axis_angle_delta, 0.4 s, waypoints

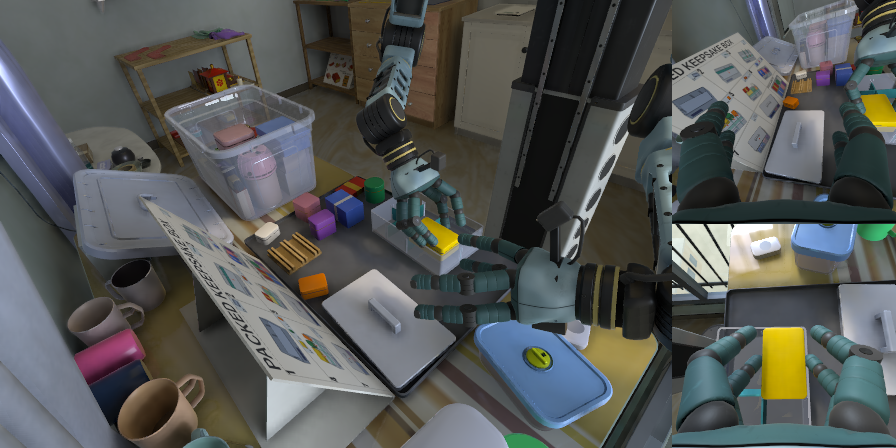R 293 6 84, 0 64 -77, 100 0 0, 55, tips 19 -36 131, 19 35 131, -19 31 131, -19 -32 131. L 431 131 177, 31 -91 -28, -93 -24 -28, 112, tips 19 66 131, 19 -66 131, -19 -66 131, -19 66 131. Base. Camera 688 308 513, -40 -66 -63, -79 60 -12

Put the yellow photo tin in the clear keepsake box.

right position: 0.0 0.0 0.0; gripper: 7.3; thumb: 0.0 -0.9 0.0; index: 0.0 0.9 0.0; middle: 0.0 1.2 0.0; ring: 0.0 -1.1 0.0
left position: 0.0 0.0 0.0
